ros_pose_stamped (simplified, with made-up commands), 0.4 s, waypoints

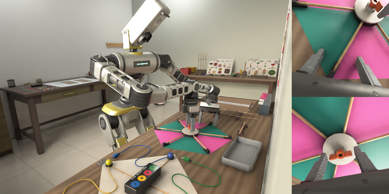R 369 91 45, 0 0 -100, 80 -60 1, 60. L 374 244 16, 19 -57 -80, -95 -31 0, 72. Base. Camera 877 -643 419, -74 63 -24, 66 75 -3
right_pose: {position: {x: 0.3686, y: 0.0913, z: 0.0451}, orientation: {x: 0.895, y: 0.445, z: 0.001, w: 0.002}}
right_gripper: {position: 0.0597}
left_pose: {position: {x: 0.3744, y: 0.2441, z: 0.0163}, orientation: {x: 0.767, y: -0.558, z: 0.256, w: 0.185}}
left_gripper: {position: 0.0717}
base: {forward: 0.0000, left: 0.0000, turn_left: 0.000}

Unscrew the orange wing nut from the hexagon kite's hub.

right_pose: {position: {x: 0.3937, y: 0.0986, z: 0.0455}, orientation: {x: 0.895, y: 0.445, z: 0.001, w: 0.003}}
left_pose: {position: {x: 0.3732, y: 0.2445, z: 0.0046}, orientation: {x: 0.770, y: -0.559, z: 0.249, w: 0.181}}
base: {forward: 0.0001, left: 0.0000, turn_left: 0.000}
